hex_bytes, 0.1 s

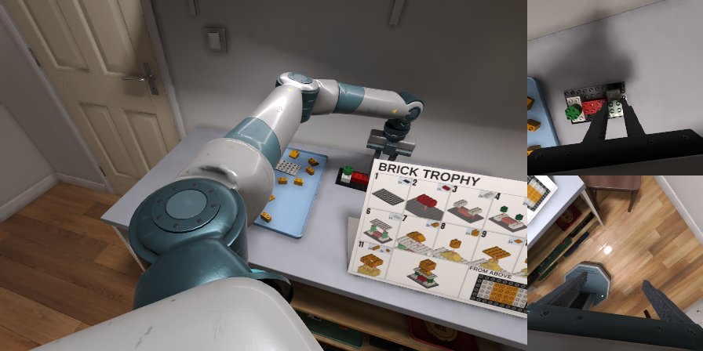R 464 347 -197, 0 100 0, 38 0 -93, 128. L 399 548 624, 0 100 1, 91 0 -41, 30. Base. Head 68 41. Camera 593, 0 66 75, 100 0 0

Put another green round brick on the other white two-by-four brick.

800800800800800800000800800800800800800D80800800800800800
